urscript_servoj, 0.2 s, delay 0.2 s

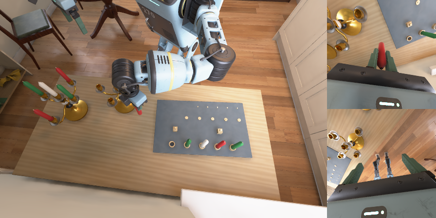R joints 125 21 -71 85 -79 114 -111, 490 -93 403, 0 0 -100, 0 -100 0, 110. L joints 121 50 -90 88 95 -97 -141, 544 328 264, 0 1 -100, -1 100 1, 20. Torso joints 444. Base. Camera 659 614 837, -29 -31 -91, -69 72 -3
servoj([2.1840, 0.3593, -1.2365, 1.4896, -1.3780, 1.9909, -1.9346]) # right
rq_move(0) # right
servoj([2.1100, 0.8761, -1.5743, 1.5333, 1.6505, -1.6944, -2.4660]) # left
rq_move(208) # left
set_torso([0.444])
set_base([0.000, 0.000, 0.0000])

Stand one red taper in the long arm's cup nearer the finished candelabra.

servoj([2.1850, 0.3597, -1.2356, 1.4893, -1.3777, 1.9912, -1.9350]) # right
servoj([2.1493, 0.6608, -1.5778, 1.4803, 1.6991, -1.6998, -2.4155]) # left
rq_move(220) # left
set_base([0.000, 0.000, -0.0002])
